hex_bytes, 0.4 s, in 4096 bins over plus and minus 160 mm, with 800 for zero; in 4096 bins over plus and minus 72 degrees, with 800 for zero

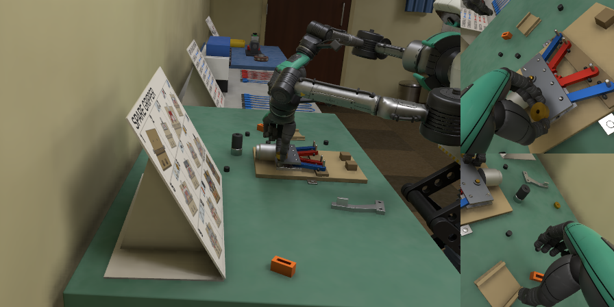R 199 319 1389, 0 100 2, -87 1 -50, 67, tips 15 6 125, 21 88 126, 4 88 126, -12 88 122, -28 90 109. L 154 394 1087, -1 100 -1, -7 -1 -100, 22, tips 16 -30 124, 24 -66 125, 6 -67 125, -10 -42 56, -22 -42 51. Base. Camera 446, 2 35 94, 100 -5 0

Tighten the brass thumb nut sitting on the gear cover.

8008008008008008004F98008008008008008008008008008008008008008008007FD7FB8038097FA943EE2800800800800800800800800800800800800800800800800800800
